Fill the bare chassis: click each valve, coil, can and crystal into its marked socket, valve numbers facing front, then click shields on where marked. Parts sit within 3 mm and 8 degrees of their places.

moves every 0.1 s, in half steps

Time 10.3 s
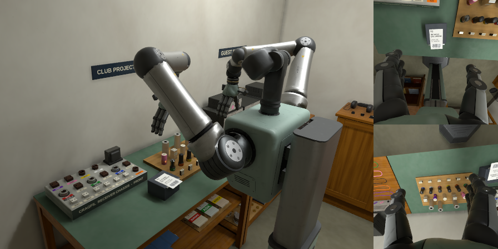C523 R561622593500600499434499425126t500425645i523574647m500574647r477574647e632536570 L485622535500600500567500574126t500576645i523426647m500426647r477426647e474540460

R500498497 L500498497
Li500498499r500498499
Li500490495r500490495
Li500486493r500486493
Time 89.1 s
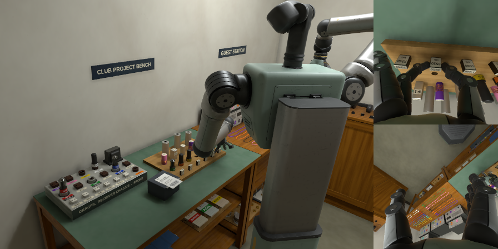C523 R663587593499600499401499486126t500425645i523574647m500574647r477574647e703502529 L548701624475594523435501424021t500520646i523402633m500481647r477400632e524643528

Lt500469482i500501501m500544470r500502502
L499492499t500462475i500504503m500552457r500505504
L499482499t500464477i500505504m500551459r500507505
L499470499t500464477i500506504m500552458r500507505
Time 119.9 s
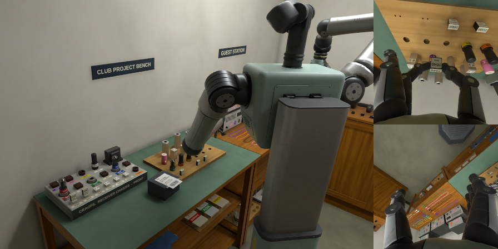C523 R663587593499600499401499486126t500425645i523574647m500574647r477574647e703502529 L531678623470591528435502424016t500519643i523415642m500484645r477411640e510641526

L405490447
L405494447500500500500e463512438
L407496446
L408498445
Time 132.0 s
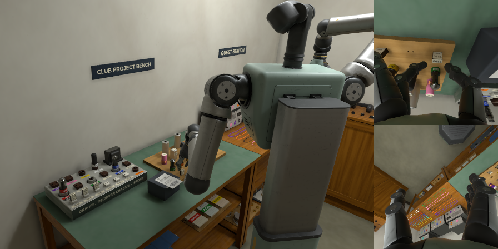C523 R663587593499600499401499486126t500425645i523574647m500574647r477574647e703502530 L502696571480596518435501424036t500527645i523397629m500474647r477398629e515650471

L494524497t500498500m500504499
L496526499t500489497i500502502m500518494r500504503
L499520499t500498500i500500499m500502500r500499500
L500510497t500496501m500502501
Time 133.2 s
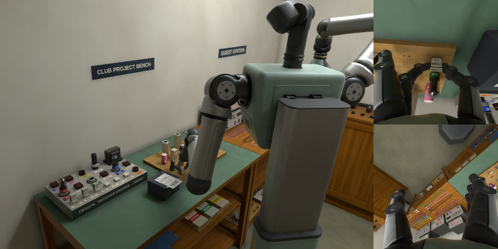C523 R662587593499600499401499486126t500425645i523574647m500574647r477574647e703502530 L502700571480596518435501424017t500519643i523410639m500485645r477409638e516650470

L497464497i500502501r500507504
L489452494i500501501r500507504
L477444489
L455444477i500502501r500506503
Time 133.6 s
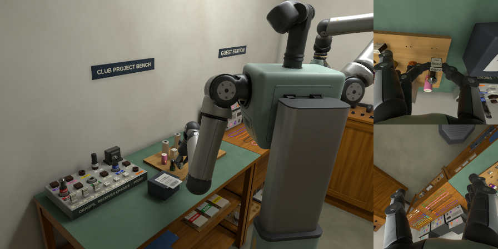C523 R662587593499600499401499486126t500425645i523574647m500574647r477574647e703502530 L499690570480596518435501424017t500519643i523411640m500485645r477417642e516650471

L432448466i500501501r500506503
L417460459
L404470454500500500500i500502501e551508520
L398478452i500501500e548508534
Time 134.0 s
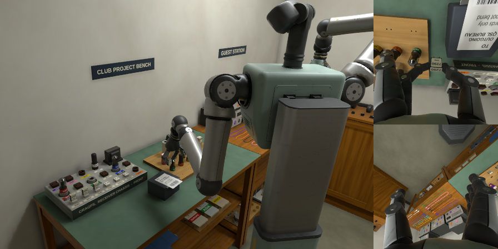C523 R663587593499600499401499486126t500425645i523574647m500574647r477574647e703502530 L482681562481596519435502424017t500519643i523412641m500485645r477422645e528652472

L398484452500500500500e537508545
L397492450500500500500i500502501e521506555
L395496452i500504502e504504561
L394496450501500501500e487502564
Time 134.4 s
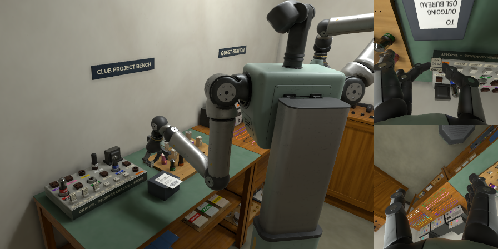C523 R663587593499600499401499486126t500425645i523574647m500574647r477574647e703502530 L460679551482596519434503425017t500519643i523415642m500485645r477422645e535653485

L396498449503500500500e472500562
L396498449i500503502e457496559
L394500450
L394502450
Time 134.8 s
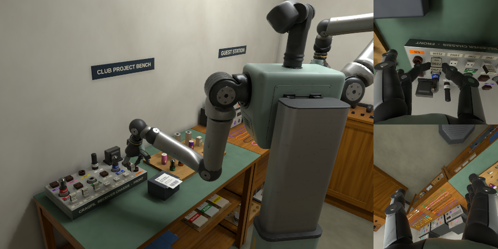C523 R662587593499600499401499486126t500425645i523574647m500574647r477574647e703502530 L438680541483596521434505425017t500519643i523419644m500485645r477422645e527652499

L397502450500500500500i500500499
L407504454
L422506462
L444510472i500503501
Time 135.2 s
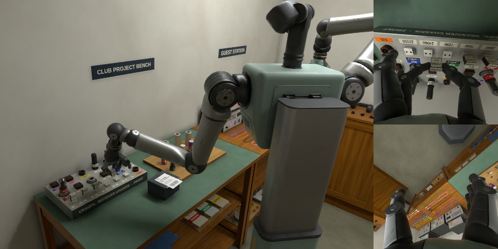C523 R662587593499600499401499486126t500425645i523574647m500574647r477574647e703502530 L418681531484596521434506425017t500519643i523419644m500485645r477422645e513649506

L463514480
L482514490
L494510494
L501506499
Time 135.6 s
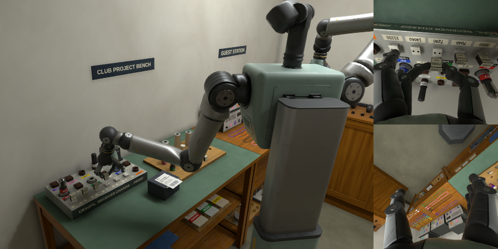C523 R662587593499600499401499486126t500425645i523574647m500574647r477574647e703502530 L413684529483596521434505425017t500519643i523422645m500485645r477422645e509648506

hold
hold
hold
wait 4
L503498497
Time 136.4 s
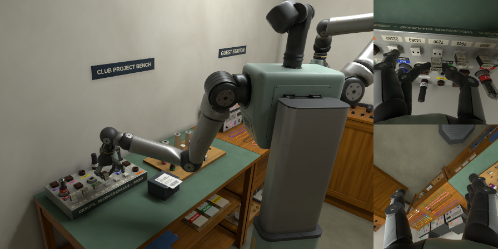C523 R662587593499600499401499486126t500425645i523574647m500574647r477574647e703502530 L413685529483596521434505425017t500519643i523422645m500485645r477422645e510648506

hold
hold
hold
L499500499499498501500
L499502499494498503500
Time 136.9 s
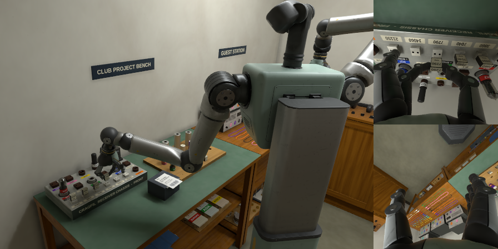C523 R662587593499600499401499486126t500425645i523574647m500574647r477574647e703502530 L413685529482596520435503425017t500519643i523422645m500485645r477422645e510648506

L500504497
L501506499
L501508499
L501508499
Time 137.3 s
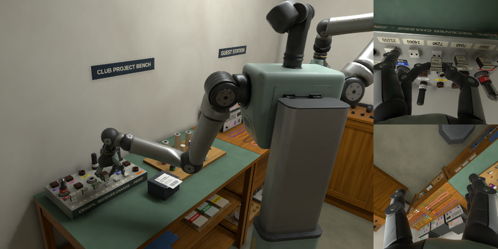C523 R662587593499600499401499486126t500425645i523574647m500574647r477574647e703502530 L413687529482597518435502424017t500519643i523422645m500485645r477422645e510649504

L500508497
L500508497
L501508499
L501508499
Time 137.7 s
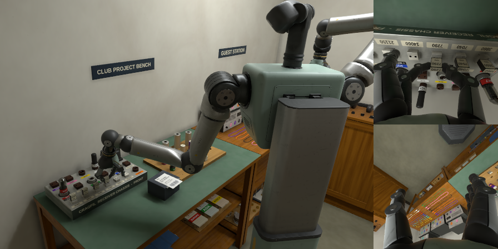C523 R662587593499600499401499486126t500425645i523574647m500574647r477574647e703502530 L413689529482597518435502424017t500519643i523422645m500485645r477422645e511649504

hold
hold
hold
L501510499
L501522499
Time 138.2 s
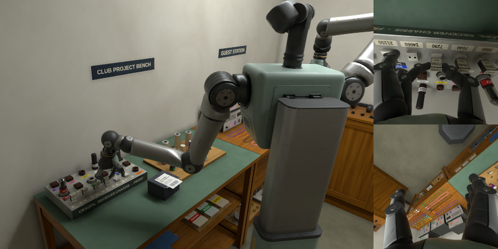C523 R662587593499600499401499486126t500425645i523574647m500574647r477574647e703502530 L413690529482597518435502424016t500519643i523422645m500485645r477422645e511649504

L501526499
L501532499
L501532499
hold
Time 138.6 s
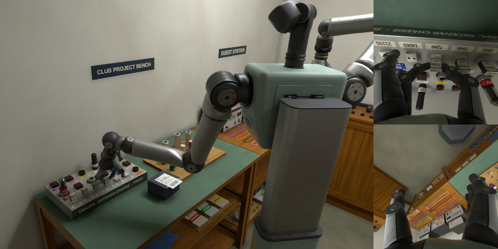C523 R664588593499600499401499486126t500425645i523574647m500574647r477574647e703502530 L413691529480596519435501424016t500518643i523422645m500484644r477422645e511649505

hold
hold
L501518499
L501506499t500467481m500548465
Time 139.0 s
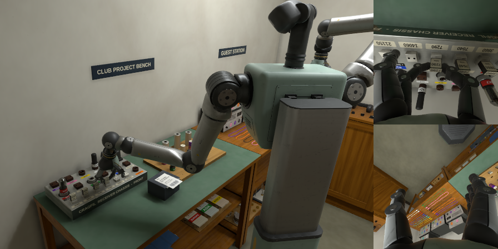C523 R663588593499600499401499486126t500425645i523574647m500574647r477574647e703502530 L413691529481596519435501424016t500518643i523422645m500484644r477422645e511649505

L501498499t500470484m500544470
L501492499t500473487m500542474
Lt500474488m500539476
Lt500476489m500537479
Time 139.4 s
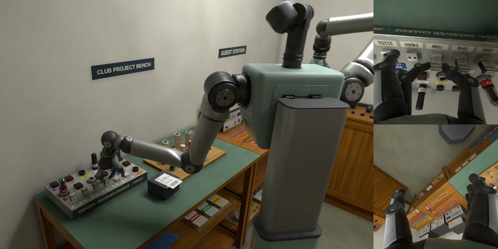C523 R662587593499600499401499486126t500425645i523574647m500574647r477574647e703502530 L413690529482597518435502424017t500519643i523422645m500484645r477422645e511649504

Lt500477490m500534481
Lt500479491m500532483
Lt500484494m500524489
Lt500494498m500509497
Lt500500499m500501500
L501486499t500501500m500500499
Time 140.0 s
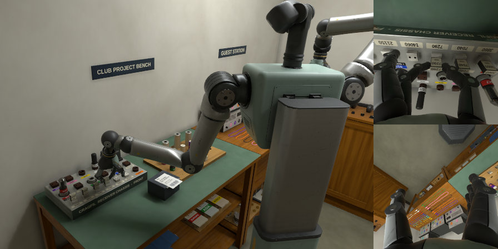C523 R662587593499600499401499486126t500425645i523574647m500574647r477574647e703502530 L413690529482597518435502424021t500521644i523422645m500483646r477422645e511649504

L503472500m500500499
L516462507t500500499m500500499
L531462517t500502500m500498500
L552470530t500504500i500490495m500494501r500490495
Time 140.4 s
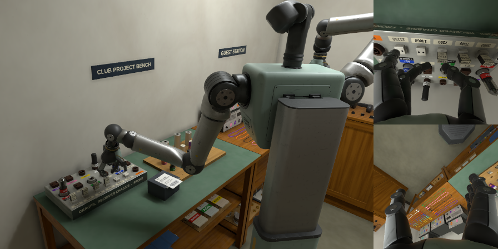C523 R662587593499600499401499486126t500425645i523574647m500574647r477574647e703502530 L417682532481597518435502424022t500522644i523422645m500482645r477422645e512649503

L568478543t500503501i500486492m500495501r500484491
L580486553t500505501i500486492m500494501r500482489e543512472
L588490557i500487491m500495501r500485490
L588494557i500490493r500490492
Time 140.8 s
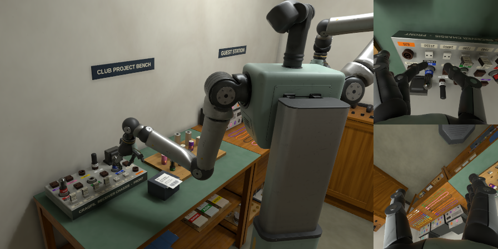C523 R662587593499600499401499486126t500425645i523574647m500574647r477574647e703502530 L435679543481597518435502424033t500526644i523406636m500475646r477402633e521652498

L589496558i500492494r500493495
L589496558i500495496
L588498557i500496497
L588498557r500499499
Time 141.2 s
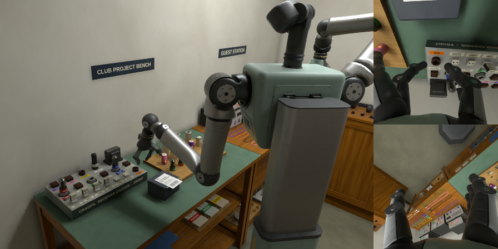C523 R662587593499600499401499486126t500425645i523574647m500574647r477574647e703502530 L454678556481597518435501424035t500527644i523399630m500474647r477398629e526653489

L587498557i500498498
L587500557
L585500557e470496484
L586500558
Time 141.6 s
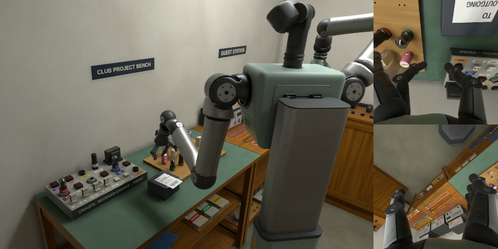C523 R663587593499600499401499486126t500425645i523574647m500574647r477574647e703502530 L473678569481597518435501424035t500527644i523398629m500474647r477397629e522652483

L586500558
L586500558
L585498557
L588500557
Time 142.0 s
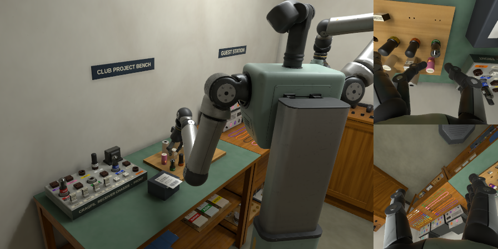C523 R662587593499600499401499486126t500425645i523574647m500574647r477574647e703502530 L492678582481597518435501424035t500527644i523398629m500474647r477397629e514651486

L588502557
L586502558500498497500
L586504558
L586510558
